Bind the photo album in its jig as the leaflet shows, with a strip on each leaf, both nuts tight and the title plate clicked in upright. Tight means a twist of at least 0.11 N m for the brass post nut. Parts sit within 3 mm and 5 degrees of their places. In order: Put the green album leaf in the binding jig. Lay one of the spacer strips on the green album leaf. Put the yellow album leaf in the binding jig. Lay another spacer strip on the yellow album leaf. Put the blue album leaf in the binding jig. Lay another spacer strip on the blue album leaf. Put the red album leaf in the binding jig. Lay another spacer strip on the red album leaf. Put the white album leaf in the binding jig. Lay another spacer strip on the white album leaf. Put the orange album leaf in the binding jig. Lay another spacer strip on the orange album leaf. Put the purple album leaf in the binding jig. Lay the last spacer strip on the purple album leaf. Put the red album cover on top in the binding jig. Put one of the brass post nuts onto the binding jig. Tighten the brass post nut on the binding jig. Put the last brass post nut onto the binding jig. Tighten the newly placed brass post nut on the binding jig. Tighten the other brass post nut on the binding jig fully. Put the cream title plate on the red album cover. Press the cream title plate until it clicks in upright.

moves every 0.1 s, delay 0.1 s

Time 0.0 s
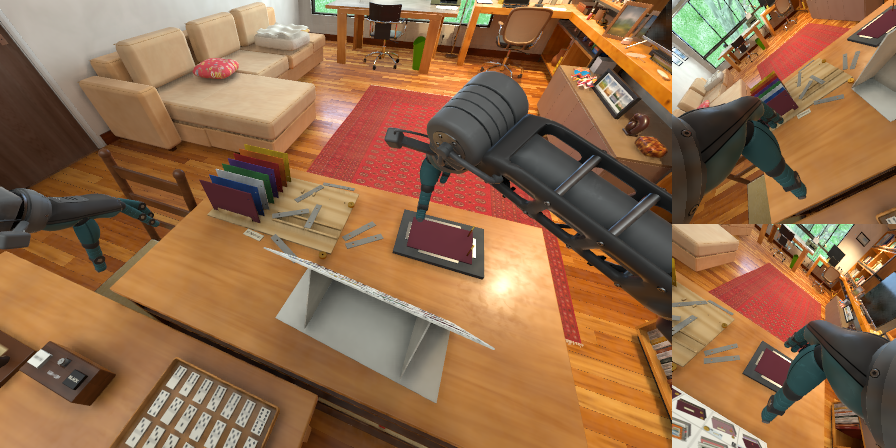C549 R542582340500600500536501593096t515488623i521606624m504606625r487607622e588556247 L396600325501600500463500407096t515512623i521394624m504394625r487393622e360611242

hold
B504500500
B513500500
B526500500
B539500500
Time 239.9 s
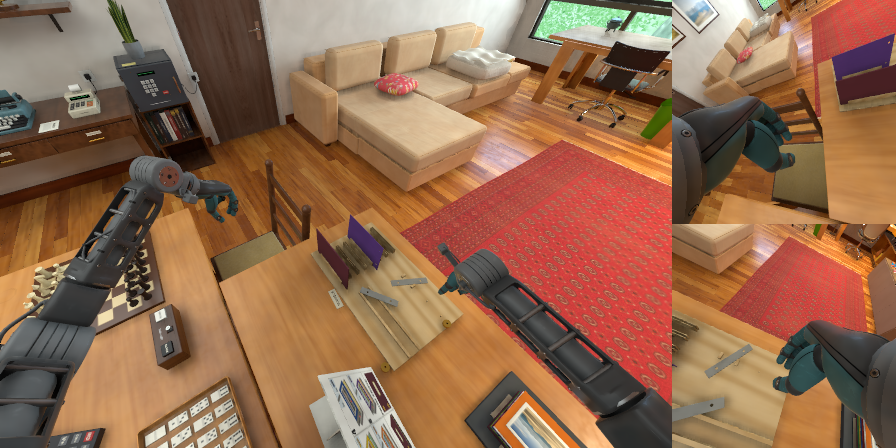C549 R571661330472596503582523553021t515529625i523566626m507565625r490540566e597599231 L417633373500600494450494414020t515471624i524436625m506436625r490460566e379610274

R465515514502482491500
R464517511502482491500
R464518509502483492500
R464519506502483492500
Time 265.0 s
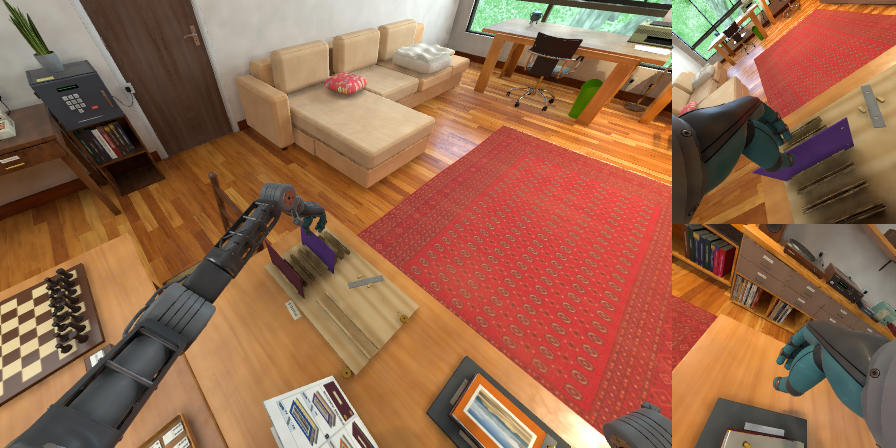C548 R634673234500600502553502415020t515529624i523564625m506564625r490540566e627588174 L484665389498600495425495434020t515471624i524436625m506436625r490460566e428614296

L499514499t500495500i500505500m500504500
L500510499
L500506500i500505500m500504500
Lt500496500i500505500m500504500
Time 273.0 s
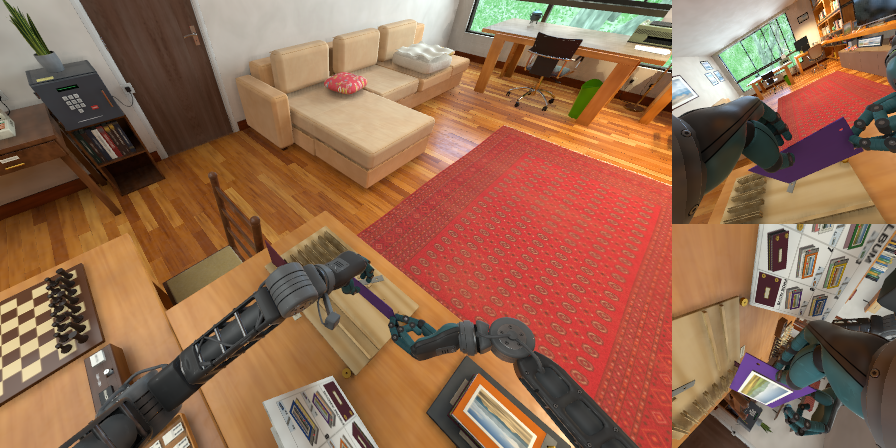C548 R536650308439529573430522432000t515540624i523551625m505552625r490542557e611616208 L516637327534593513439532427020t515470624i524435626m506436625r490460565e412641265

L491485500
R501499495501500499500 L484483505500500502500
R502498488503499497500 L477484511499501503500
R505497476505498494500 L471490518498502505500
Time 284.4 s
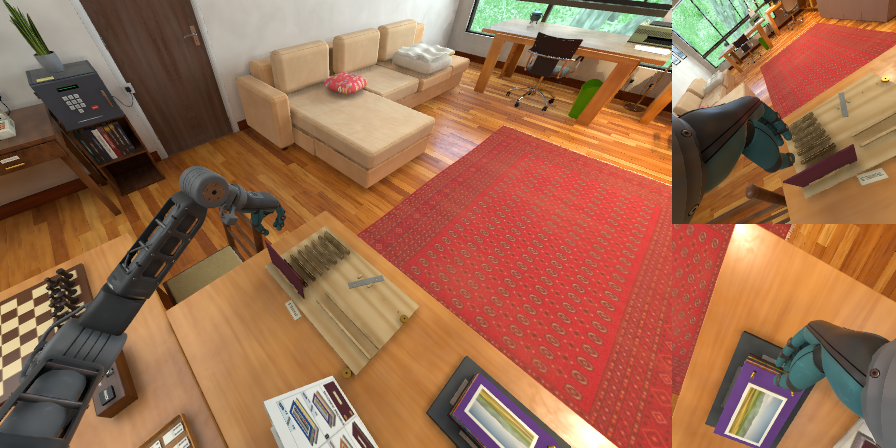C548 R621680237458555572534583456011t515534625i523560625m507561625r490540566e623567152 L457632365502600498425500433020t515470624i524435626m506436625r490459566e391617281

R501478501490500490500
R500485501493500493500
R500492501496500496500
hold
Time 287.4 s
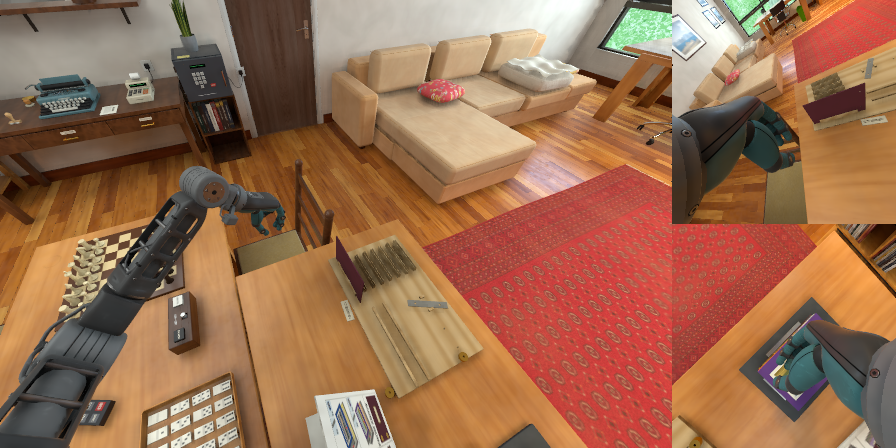C548 R622670236467572561549568446020t515530625i523564625m507565625r490540566e625562150 L459631364502600498425500433020t515470624i524435626m506436625r490459566e394615280

R468502510501485494500
R464501511501483493500
R462501512501483492500
R463502514501483492500
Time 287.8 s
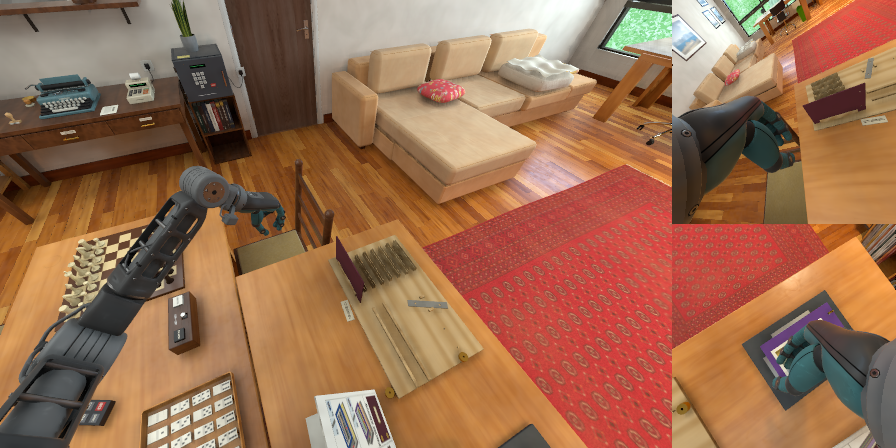C548 R608670240461575554565564459021t515529625i523565625m507565625r490540566e626566152 L459631364502600498425500433020t515470624i524435626m506436625r490459566e394615280

R463502516501483493500
R464502517501482493500
R466503519501482492500
R466503521501482492500
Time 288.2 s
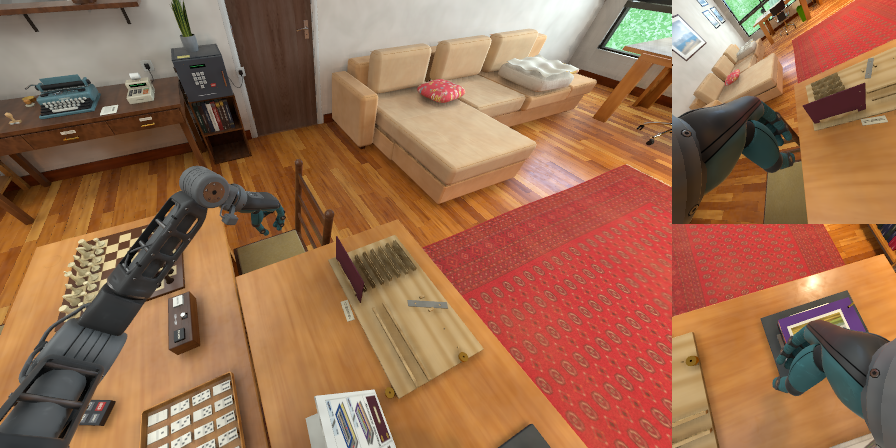C548 R593671246457579544580556479021t515529625i523565625m507565625r490540566e628576158 L459631364502600498425500433020t515470624i524435626m506436625r490459566e394615280

R467503523501483493500
R468503525501483493500
R471503527501483493500
R472503528501482492500
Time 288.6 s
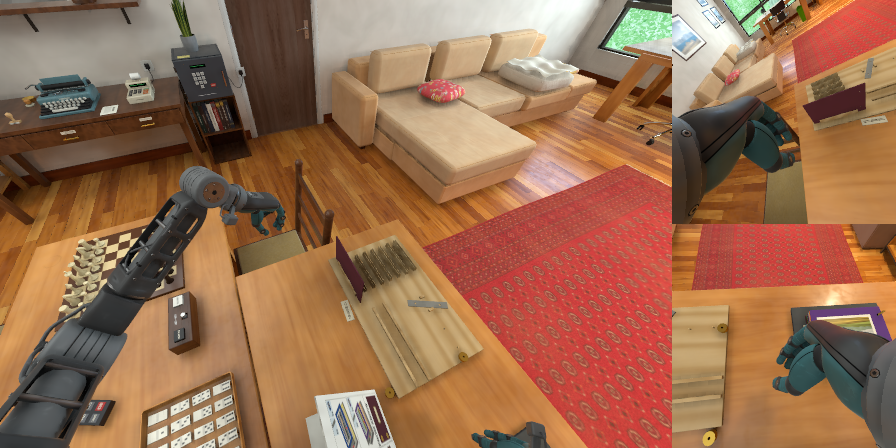C548 R579673255455583534588547501021t515529625i523565625m507565625r490540566e628591167 L459631364502600498425500433020t515470624i524435626m506436625r490459566e394615280

R475503530501482492500e493528532
R477504532501483493500
R481503534501483493500
R483503535501482492500
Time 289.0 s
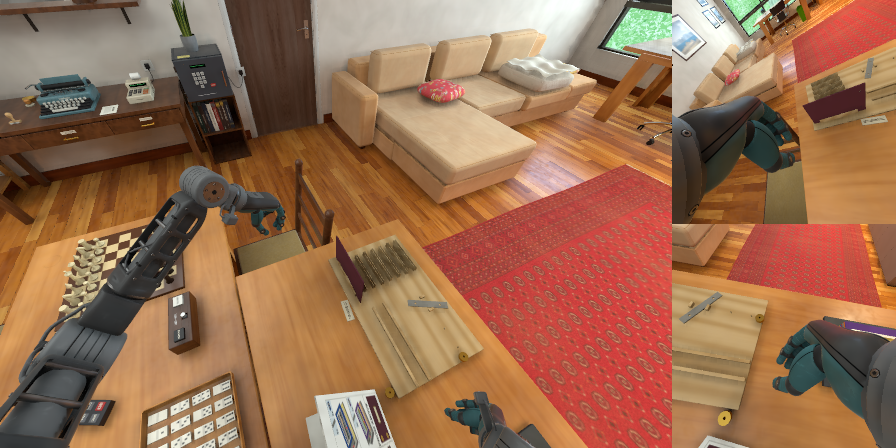C548 R569674268457587524589537525021t515529625i523565625m507565625r490540566e624603180 L459630364502600498425500433020t515470624i524435626m506436625r490459566e394615280

R488503537502482492500
R491503538502483493500
R496503538501483493500
R500503539501483492500
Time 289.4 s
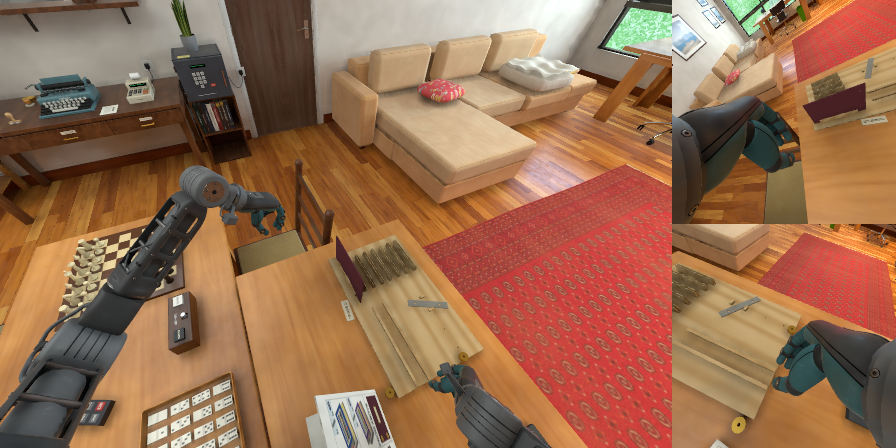C548 R565676283462591515584527548021t515529625i523565625m507565625r490540566e620610193 L459630364502600498425500433020t515470624i524435626m506436625r490459566e394615280

R503503539501482492500
R506503538501482492500
R509503538502483493500
R511503537502483493500
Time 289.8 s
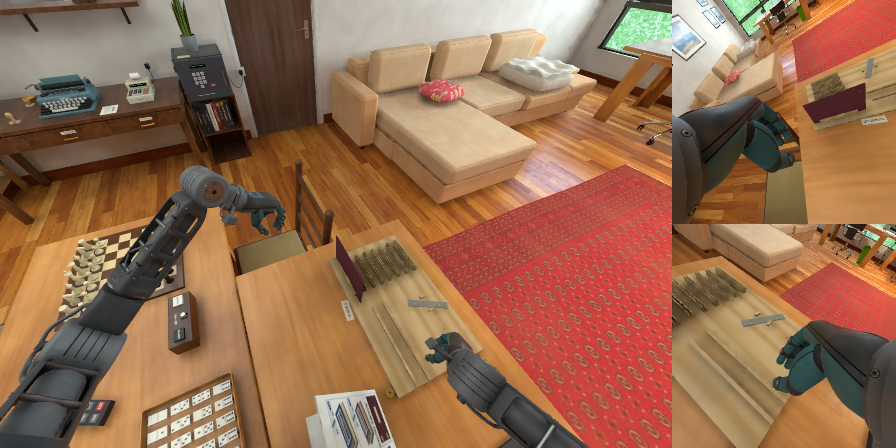C548 R567677299470595507571518568021t515529625i523565625m507565625r490540566e617611205 L459630364502600498425500433020t515470624i524435626m506436625r490459566e394615280

R514502536501483492500
R516502536501483492500
R517502535501482493500
R519502533502482493500
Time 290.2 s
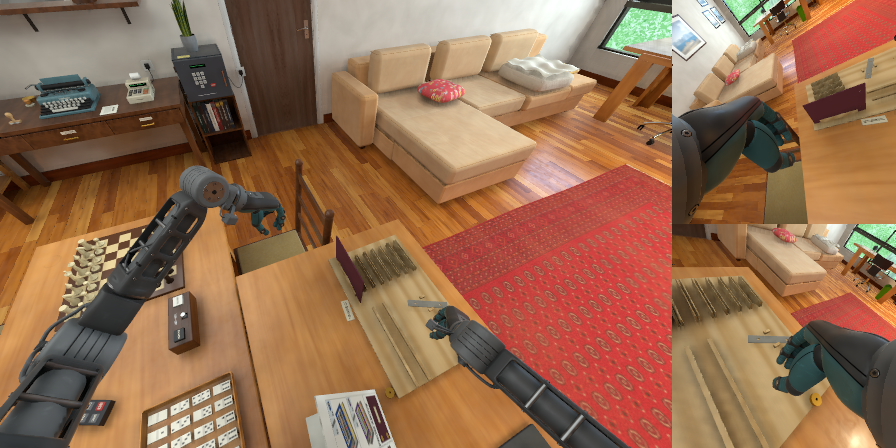C548 R573679314479598502553510584021t515529625i523565625m507565625r490540566e614609214 L459630364502600498425500433020t515470624i524435626m506436625r490459566e394615280

R522501532502483492500
R523502531501483492500
R524502530501483492500
R524502529501483493500
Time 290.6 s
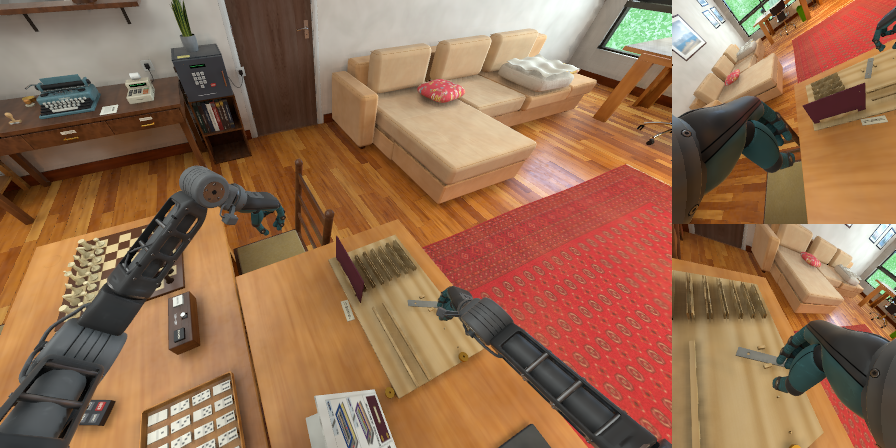C548 R582680328489599499531504595021t515529625i523565625m507565625r490540566e611605222 L459630364502600498425500433020t515470624i524435626m506436625r490459566e394615280

R522502526501484493500
R519501522502486494500
R514500515501491496500
R509500509501495497500
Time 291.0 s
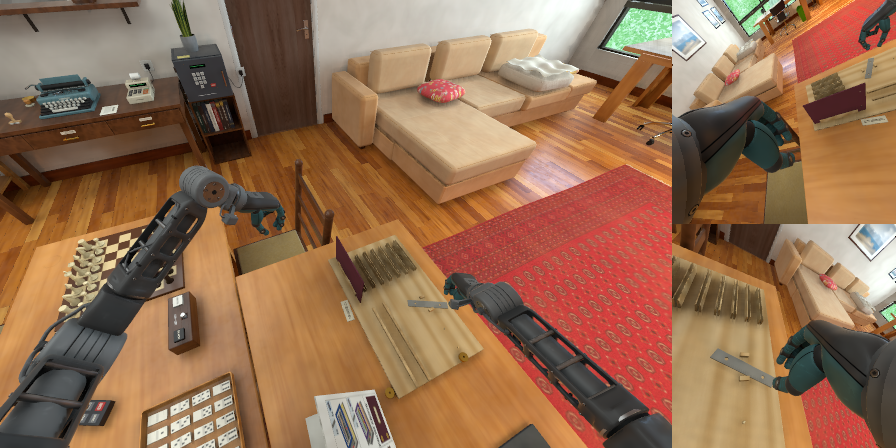C548 R591681338498600500510501600021t515529625i523565625m507565625r490540566e607603230 L459630364502600498425500433020t515470624i524435626m506436625r490459566e394615280

R504500504
R502500501500499499500
hold
hold
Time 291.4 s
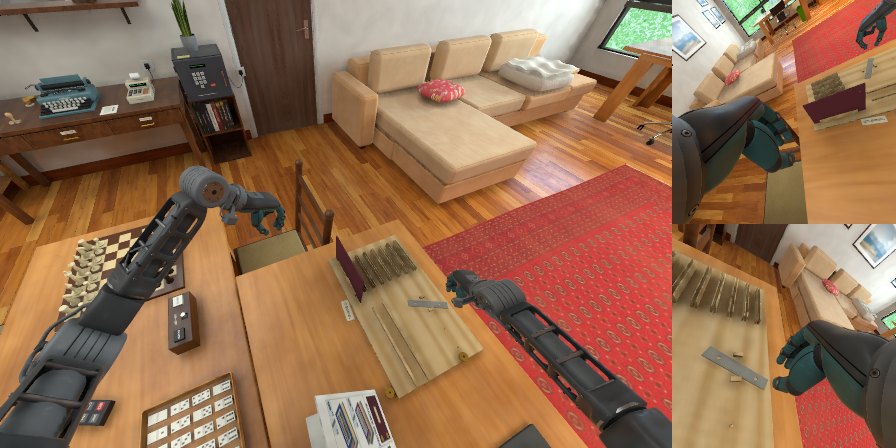C548 R593680340500600500506500600021t515529625i523565625m507565625r490540566e605602231 L459630364502600498425500433020t515470624i524435626m506436625r490459566e394615280

R496504500
R492509500500500501500
R487516499
R484520499
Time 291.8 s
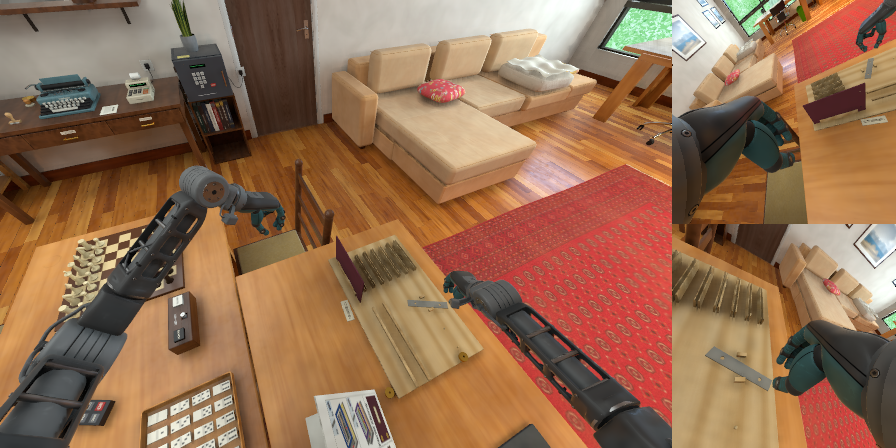C548 R591683340499600500506500600021t515529625i523565625m507565625r490540566e604603232 L459630364502600498425500433020t515470624i524435626m506436625r490459566e394615280

R486522499500499500500
R490520499
R495514500
R498509500
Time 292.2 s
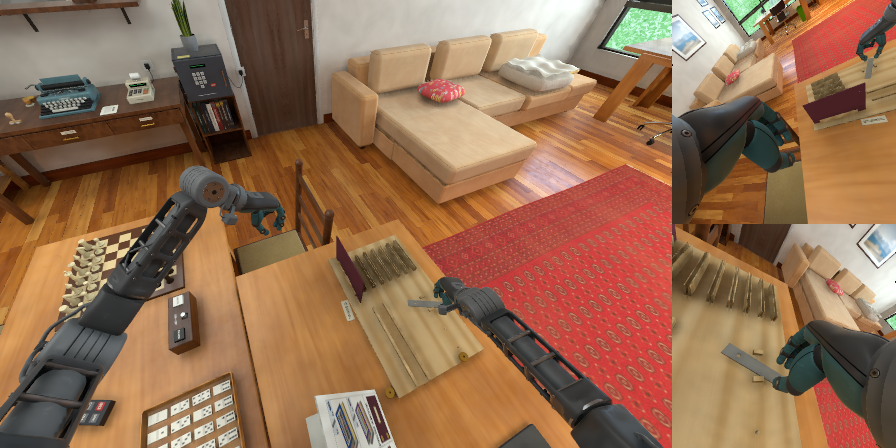C548 R586691339499600500506500600021t515529625i523565625m507565625r490540566e600607234 L459630364502600498425500433020t515470624i524435626m506436625r490459566e394615280

R500504500
hold
R501500500
hold
hold
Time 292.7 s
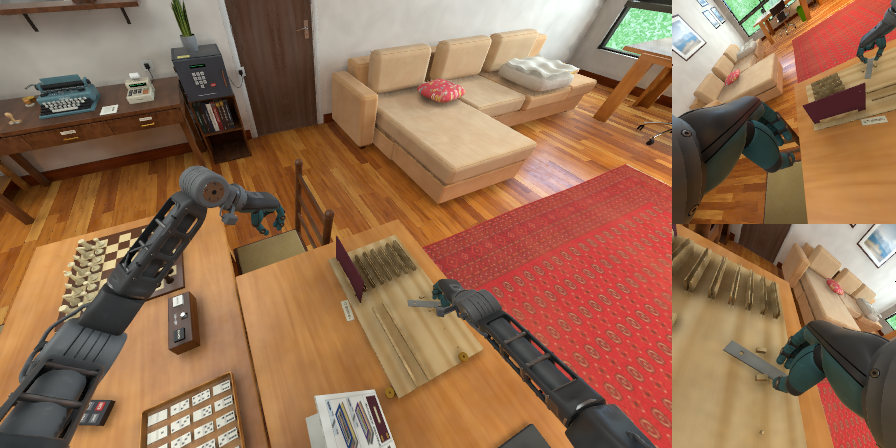C548 R586693339499600500506500600021t515529625i523565625m507565625r490540566e599608234 L459630364502600498425500433020t515470624i524435626m506436625r490459566e394615280

hold
R500501500500501501500
R500503501
R500505501
R500506500
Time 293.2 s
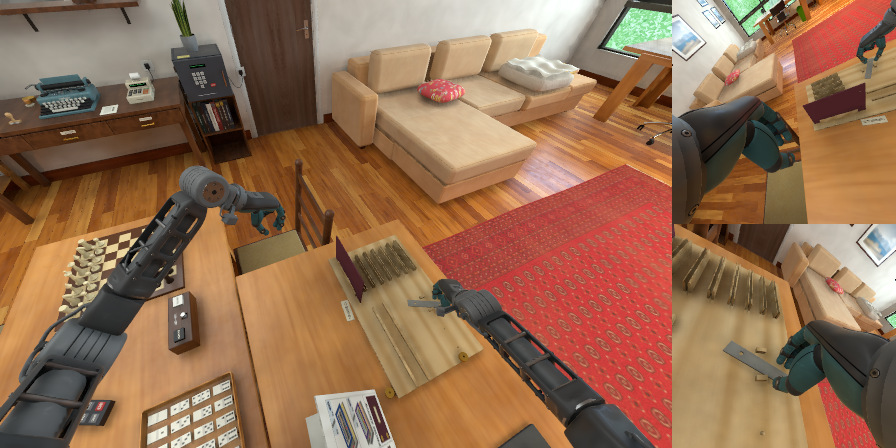C548 R586694339498600500506500600021t515529625i523565625m507565625r490540566e599608234 L459630364502600498425500433020t515470624i524435626m506436625r490459566e394615280

R500506500
R500505500
R500505500
R500506500
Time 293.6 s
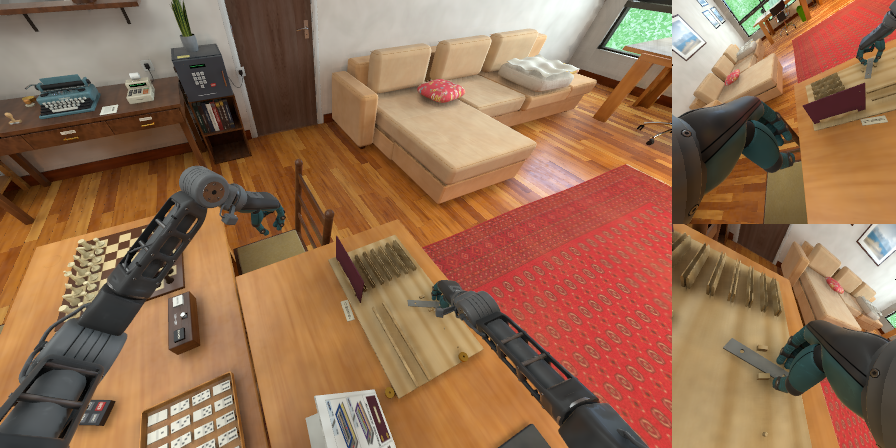C548 R586696340498600500507500600021t515529625i523565625m507565625r490540566e597609235 L459630364502600498425500433020t515470624i524435626m506436625r490459566e394615280

R500505499
R500500499
hold
hold
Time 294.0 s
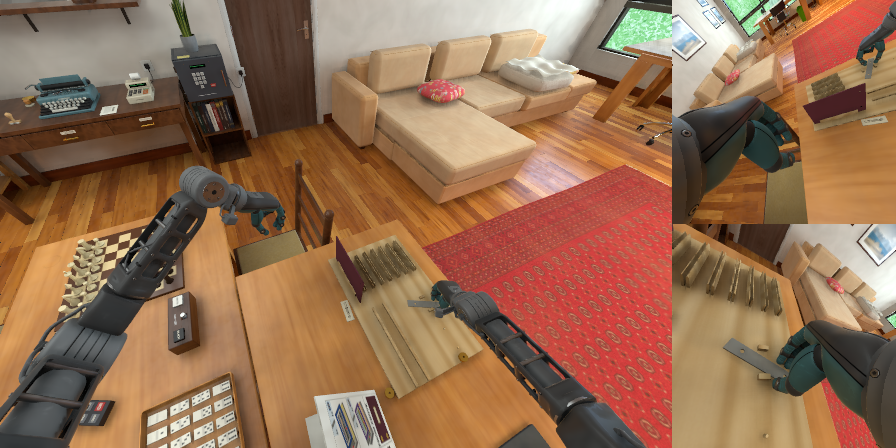C548 R586696340498600500506500600022t515528625i523565625m507565625r490540566e597609235 L459630364502600498425500433020t515470624i524435626m506436625r490459566e394615280

hold
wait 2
R500499499
R500498499
hold
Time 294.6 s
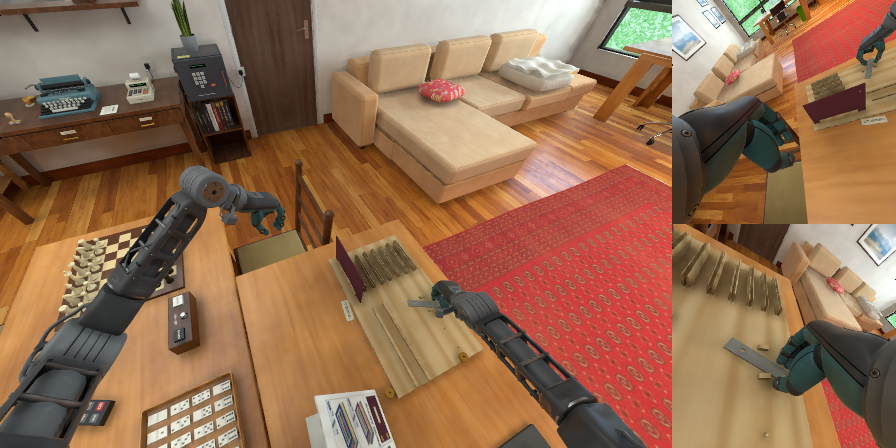C548 R586696340498600500506500600021t515529625i523565625m507565625r490540566e597609235 L459630364502600498425500433020t515470624i524435626m506436625r490459566e394615280

hold
Rt500507500i500496500m500495500
hold
Rt500507500i500495500m500495500
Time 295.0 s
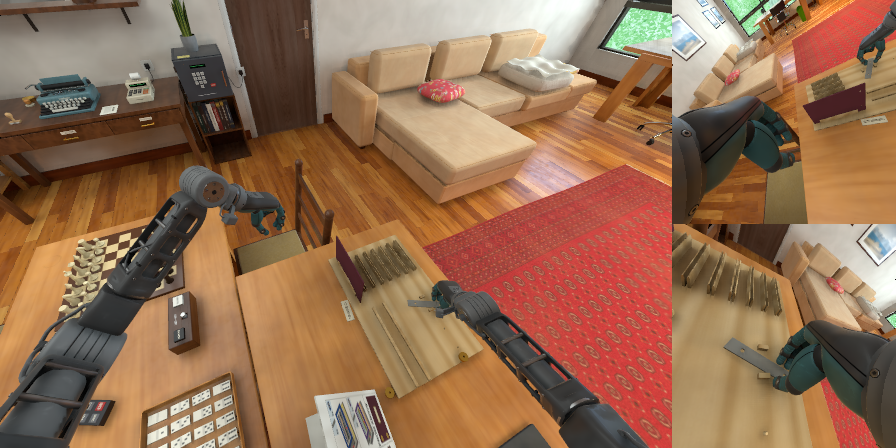C548 R586696339498600500506500600016t515532625i523563625m507563625r490540566e597609234 L459630364502600498425500433020t515470624i524435626m506436625r490459566e394615280

Rt500506500i500495500m499500500
Rt500505500i500495500m500501500
Rt500505500i500495500
Rt500503499i500499500m500499500
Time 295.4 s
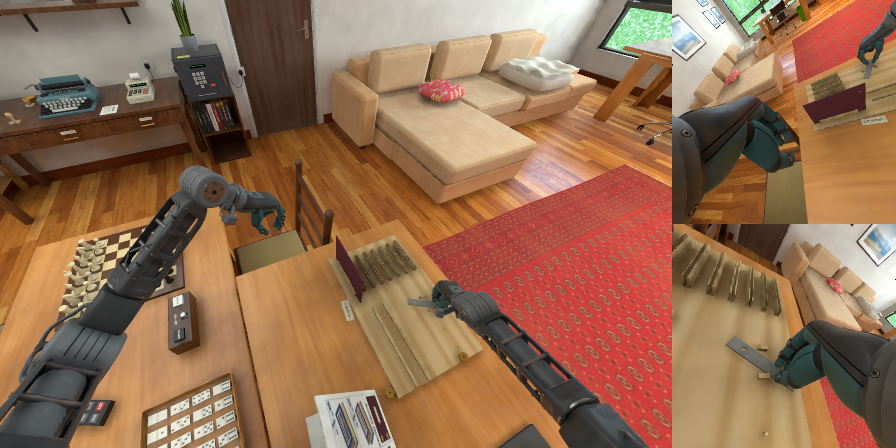C548 R586696340498600500506500600007t515538625i524559626m506562625r490540566e597609234 L459630364502600498425500433020t515470624i524435626m506436625r490459566e394615280

Rt500506497i499497498m500497499r500500498
Rt500507497i500497499m500495499r500500497
hold
Ri500498500r500500497
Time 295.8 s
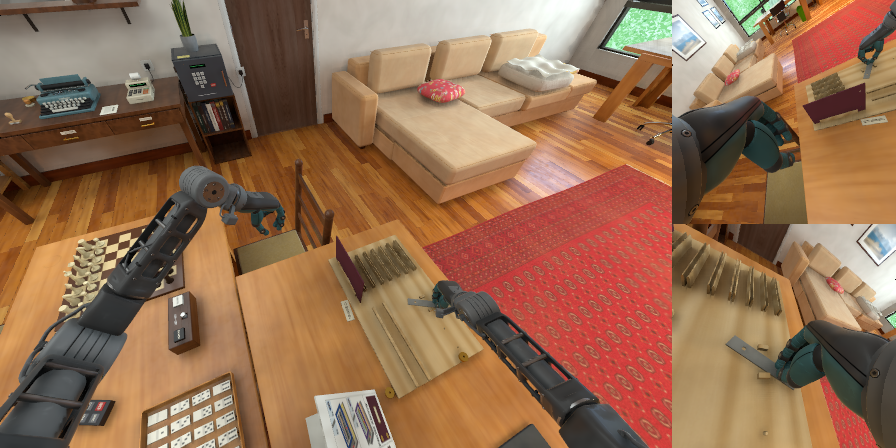C548 R586696339498600500506500600000t515544623i523555625m506558624r490540564e597609234 L459630364502600498425500433020t515470624i524435626m506436625r490459566e394615280

Rr500500497
hold
Rt500495502i500500501m500501501r499500500
Rt500499502i500496501m500497501r500500505
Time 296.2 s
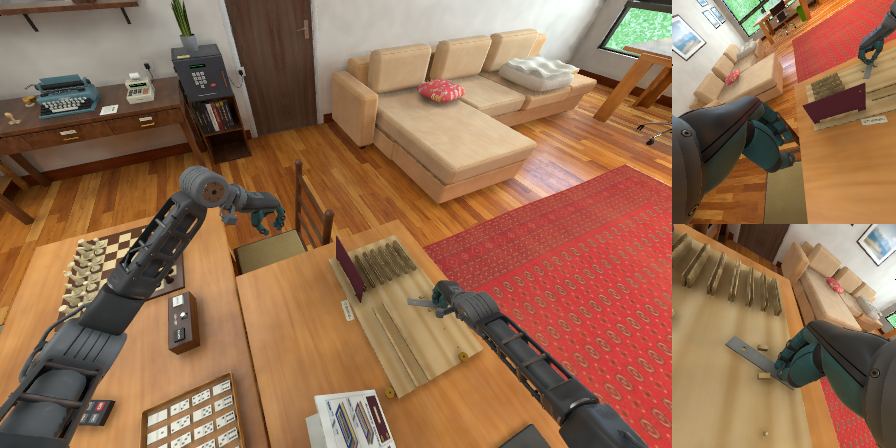C548 R586696339498600500506500600000t515544623i523554625m506557624r490540561e597609234 L459630364502600498425500433020t515470624i524435626m506436625r490459566e394615280

R500499500
R500497500t500498500i501500500m500499500
R500493500t500486500i501514499m500510500
R501489500i500513499m500511500
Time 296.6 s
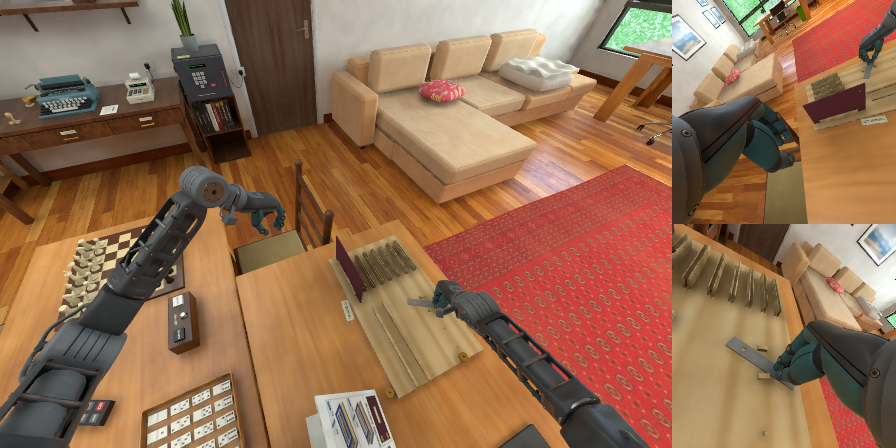C548 R586695339498600500506500600000t515541625i524552626m506555625r490540566e598609234 L459630364502600498425500433020t515470624i524435626m506436625r490459566e394615280

R501487500i500512500
R501487500i500505499
R499489500
R500493500
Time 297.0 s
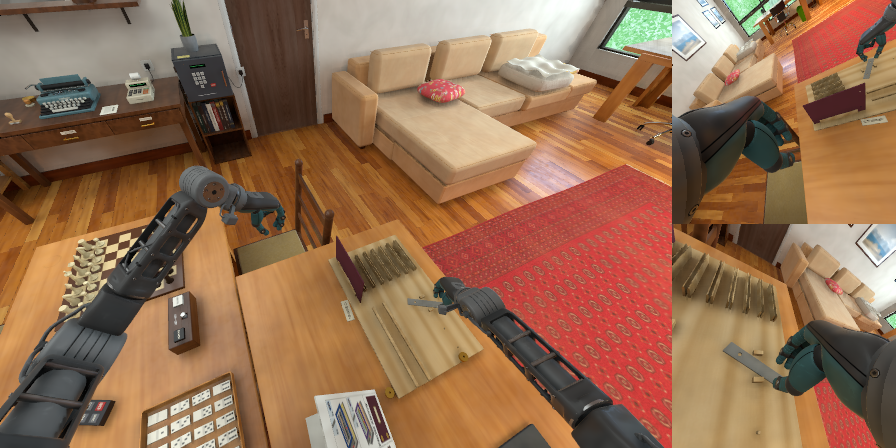C548 R586690339499600500506500600022t515528625i524565626m506565625r490540566e600607233 L459630364502600498425500433020t515470624i524435626m506436625r490459566e394615280

R500497500
hold
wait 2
R500499500
hold
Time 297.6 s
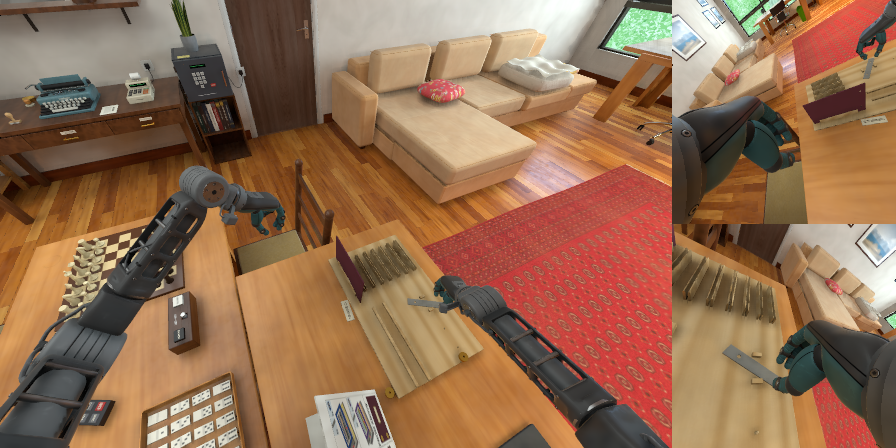C548 R586688339498600500506500600022t515528625i524565625m506565625r490540566e601606233 L459630364502600498425500433020t515470624i524435626m506436625r490459566e394615280

hold
hold
R499501501498500500500
R497502502496500501500
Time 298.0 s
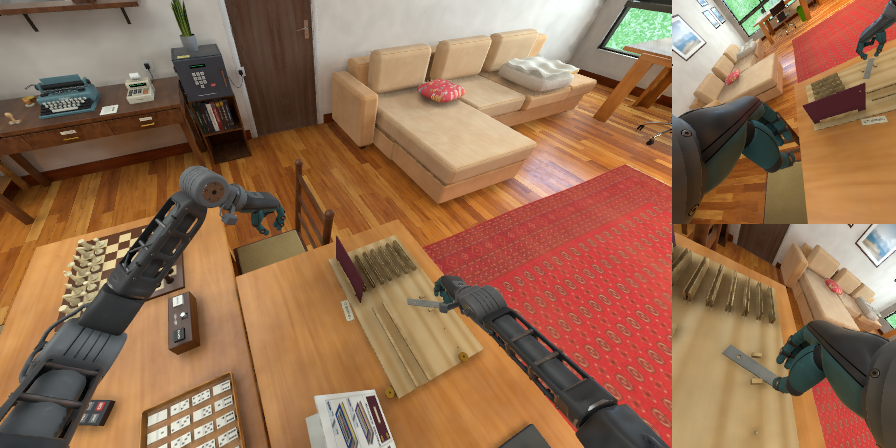C548 R586688339498600500506501600022t515528625i524565625m506565625r490540566e601606233 L459630364502600498425500433020t515470624i524435626m506436625r490459566e394615280

R494504504492501501500
R491505506488502501500
R488506507486502502500
R486509506484501502500
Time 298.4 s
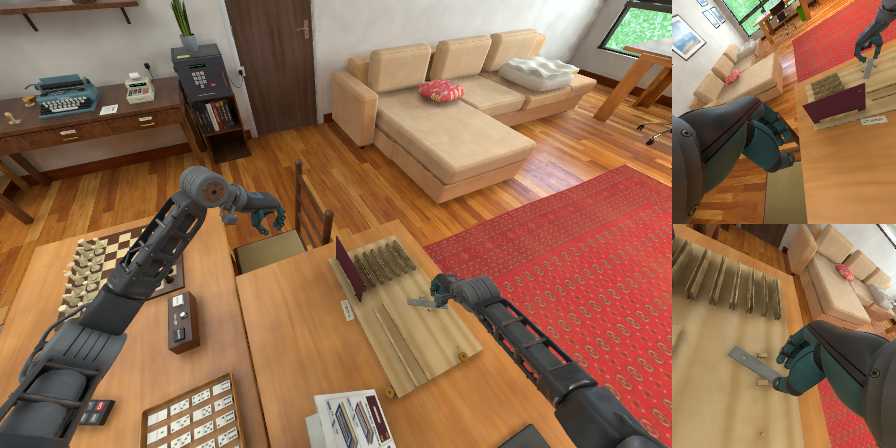C548 R583690341497599486508514599022t515528625i524565625m506565625r490540566e595605239 L459630364502600498425500433020t515470624i524435626m506436625r490459566e394615280

R487510502485501502500e450490532
R492502503491501501500e463486524
R502495505e483490512
Re495497503
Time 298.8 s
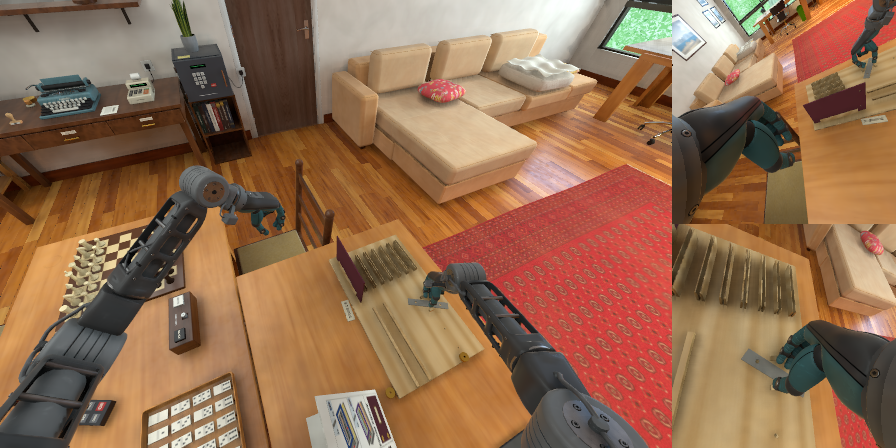C548 R579692342494595470509530595022t515528625i524565625m506565625r490540566e578602251 L459630364502600498425500433020t515470624i524435626m506436625r490459566e394615280

hold
hold
hold
R502499499502500499500
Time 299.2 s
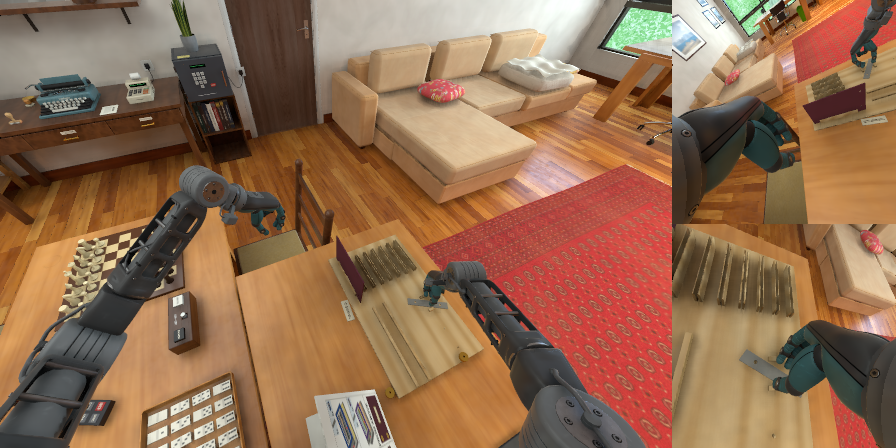C548 R579692342494595470509531595022t515528625i524565625m506565625r490540566e576601251 L459630364502600498425500433020t515470624i524435626m506436625r490459566e394615280

R503498498504501499500
R507497497508501498500
R509497496512501498500
R511499494514501498500
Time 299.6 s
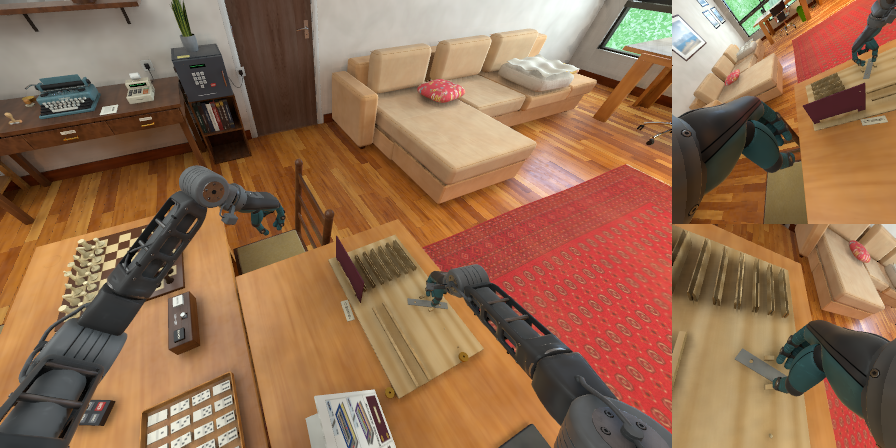C548 R581691341496597478510522597022t515528625i524565625m506565625r490540566e585599249 L459630364502600498425500433020t515470624i524435626m506436625r490459566e394615280

R511501493514501498500
R509503494512501498500
R506504495509500499500
R503504497506500500500
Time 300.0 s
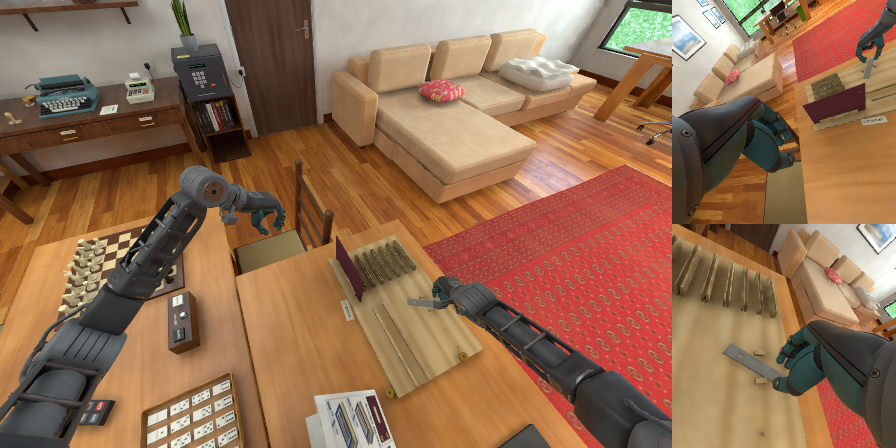C548 R585692339499600496512504599022t515528625i524565625m506565625r490540566e598596242 L459630364502600498425500433020t515470624i524435626m506436625r490459566e394615280

R501503499
R500502500
hold
hold
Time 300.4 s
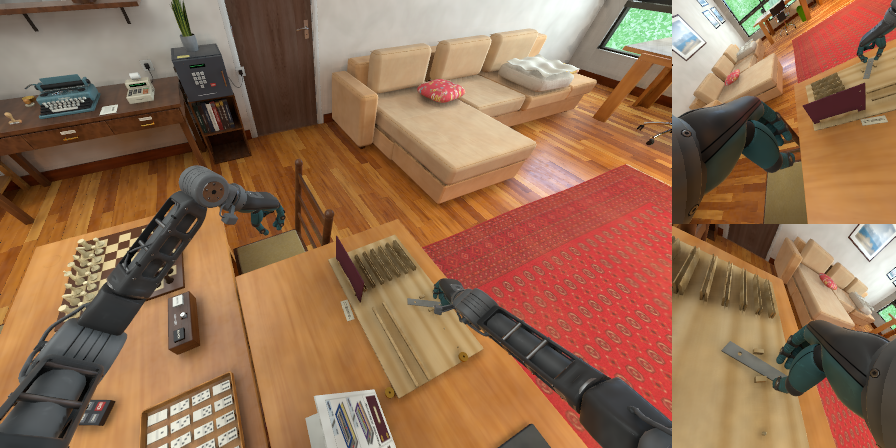C548 R586693339499600500512500599022t515528625i524565625m506565625r490540566e600597240 L459630364502600498425500433020t515470624i524435626m506436625r490459566e394615280

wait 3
R501502500
R501503500
R501504500
R501504500
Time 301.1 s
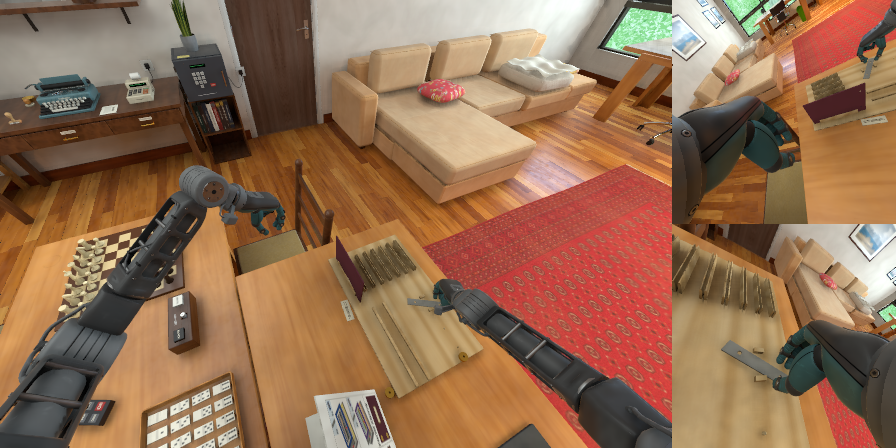C548 R586694339499600500512500599022t515528625i524565625m506565625r490540566e599597240 L459630364502600498425500433020t515470624i524435626m506436625r490459566e394615280

R501505499
R501505499
R500505500
R500504501
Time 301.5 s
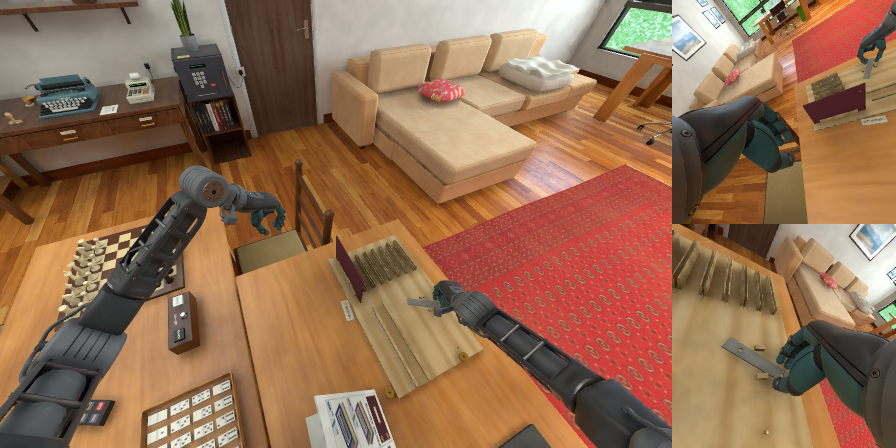C548 R586695339499600500512500599022t515528625i524565625m506565625r490540566e598598240 L459630364502600498425500433020t515470624i524435626m506436625r490459566e394615280

R499504500
R500504500
R500500500
hold
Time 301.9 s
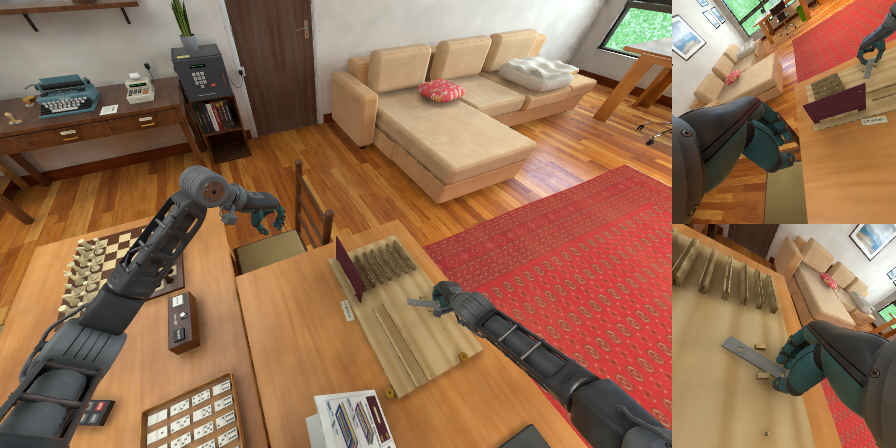C548 R586697339499600500512500599023t515528625i524565625m506565625r490540566e597599240 L459630364502600498425500433020t515470624i524435626m506436625r490459566e394615280

hold
hold
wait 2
Rt500507499i500496500m500495500
Rt500507500
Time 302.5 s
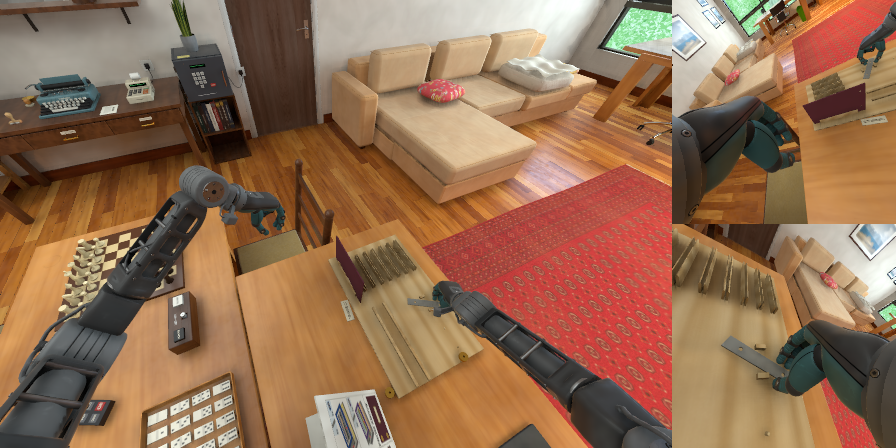C548 R586696339499600500512500599022t515528625i524565625m506565625r490540566e598599240 L459630364502600498425500433020t515470624i524435626m506436625r490459566e394615280

Rt500507500m500495500
Rt500504500i500496500m500495500
Rt500506500m500500499
R500501499t500506499i500496500m500501499
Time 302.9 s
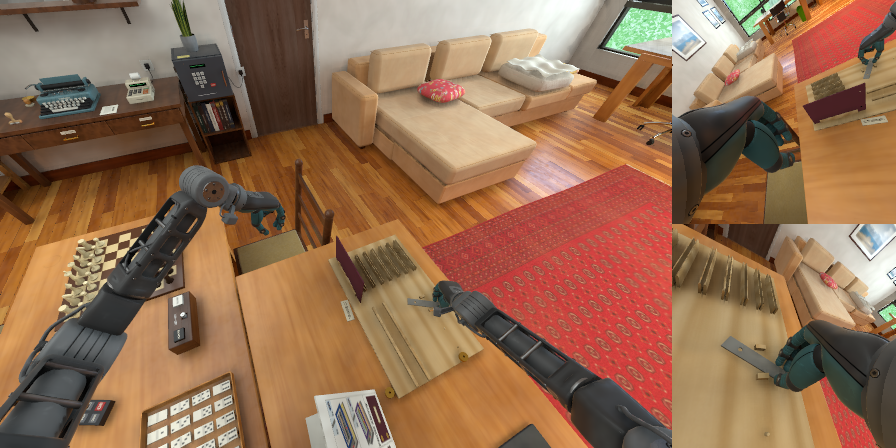C548 R586696339499600500512500599010t515535625i524560625m507560626r490540566e598599240 L459630364502600498425500433020t515470624i524435626m506436625r490459566e394615280

Rt500506500i500496501
Rt500506499i499500500
Rt500502499i499499499
Rt501506497i499498498m500498499r500500499
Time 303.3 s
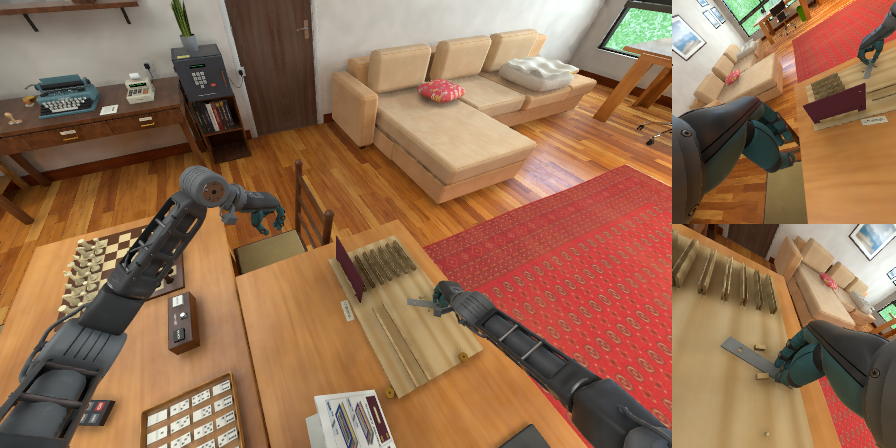C548 R586696339499600500513500599006t514538625i524559626m507562625r490540566e598599240 L459630364502600498425500433020t515470624i524435626m506436625r490459566e394615280

Rt501509497i499495499m500496499r500500497
Ri499495499
Rr500500497
Rr500500497
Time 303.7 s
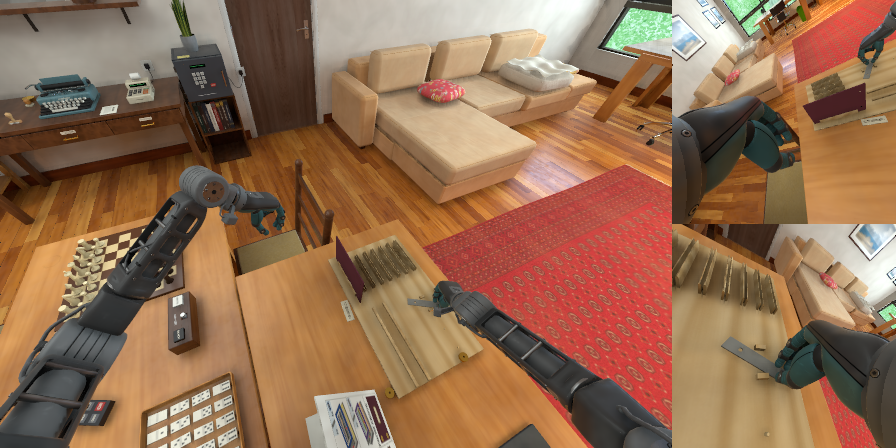C548 R586696339499600500513500599006t514538625i524559626m507561625r490540563e598599240 L459630364502600498425500433020t515470624i524435626m506436625r490459566e394615280

hold
Rr500500497
R500500499
R500499499r500501497
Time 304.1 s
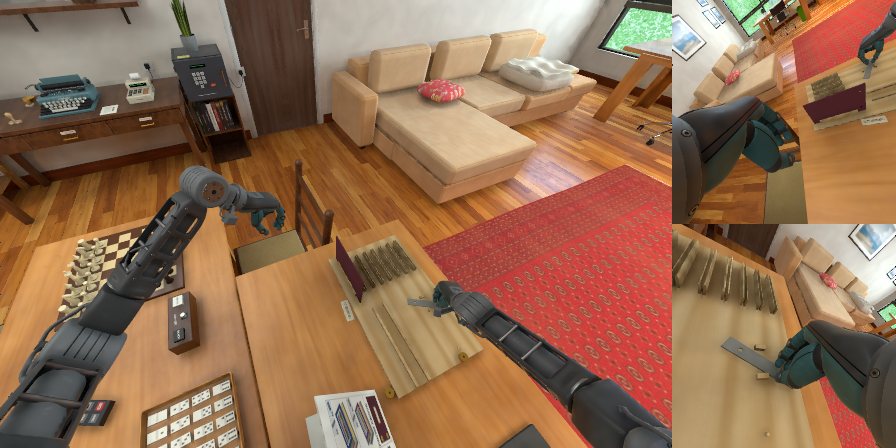C548 R586696339499600500513500599006t514538625i524559626m507561625r490541560e598599240 L459630364502600498425500433020t515470624i524435626m506436625r490459566e394615280

R500495500
R499490499
R499485496500502500500t502508497r500501498
R498484490500505500500
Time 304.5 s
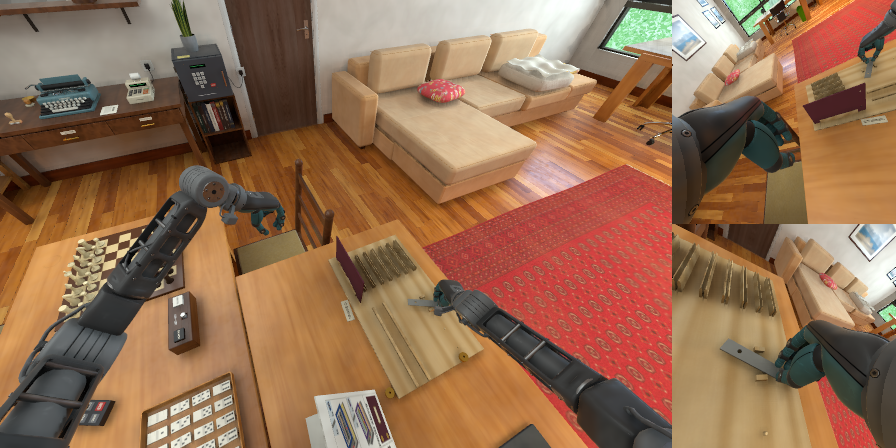C548 R586693339499600500513500599003t514541624i523558625m507561625r490542557e599598240 L459630364502600498425500433020t515470624i524435626m506436625r490459566e394615280

R494484482500509500500t501504498i500497499m499498499r500501499
R491484476500513500500 L501501500
R491488477500512500500t500497502i501497500m500498501r500498510 L503501500
R495495486500507500500i500497501 L503501500
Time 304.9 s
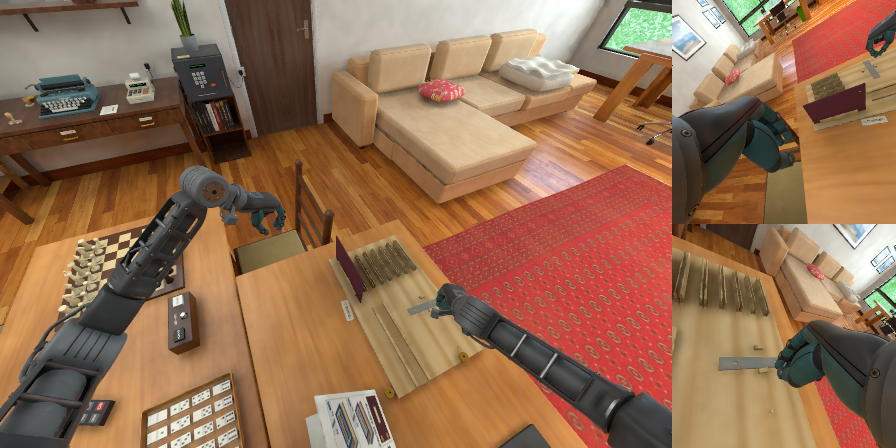C548 R583687331499600501527500596000t515546622i523555625m506557624r490542556e606594235 L460630364502600498425500433020t515470624i524435626m506436625r490459566e394615280

R499499496t500498502i500497501
Ri500496500m500496501
R500500500
R498501500500499500500m500495500
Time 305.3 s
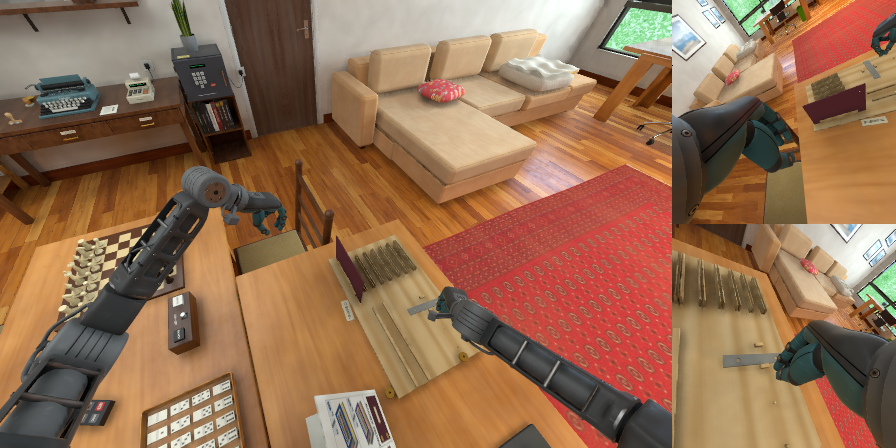C548 R583686329499600501531500595000t515542625i524552626m506554625r490540566e609593233 L460631364502600498425500433020t515470624i524435626m506436625r490459566e395616280

R497501502500497500500t500504499i499497499m500499499
R494502504500492500500t501509497i498495498m500498498r500500498
R491502507500488500500t501506498i499497499m500500499r500500497
R488503508500485500500
